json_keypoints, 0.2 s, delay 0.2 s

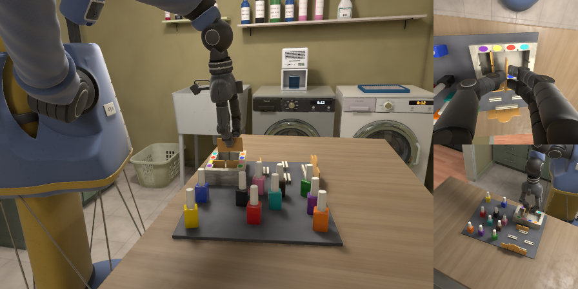R 552 -339 111, 9 7 -99, 26 96 9, 0, tips 0 -9 176, 15 10 177, -15 10 177. Base. Camera 506 -1176 348, 1 96 -29, 100 -2 -3
{"arm": {"points": [541.2, -347.3, 230.4, 549.7, -348.7, 110.3, 554.8, -329.5, 112.0], "thumb": [0.0, -9.4, 175.9], "index": [15.2, 9.9, 177.2], "middle": [-15.2, 10.1, 177.2]}, "base": [0.0, 0.0, 0.000]}

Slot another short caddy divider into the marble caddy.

{"arm": {"points": [533.4, -343.4, 214.8, 541.9, -344.1, 94.7, 545.2, -324.5, 96.5], "thumb": [0.0, 10.1, 165.6], "index": [15.2, -4.9, 170.4], "middle": [-15.2, -4.7, 170.4]}}
